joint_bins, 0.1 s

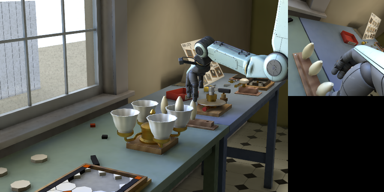R joints 54 0 103 -22 -73 37, 324 -428 935, 0 0 -100, 0 -100 0, 44, tips 19 25 149, 30 87 150, 8 88 150, -13 48 80. Torso joints 819. Base. Camera 712 1388 1377, -9 -97 -23, -100 10 0

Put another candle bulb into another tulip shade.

128 128 122 127 134 131 97 128 128 128 128 128 128 128 128 128 128 128 128 128 128 128 128
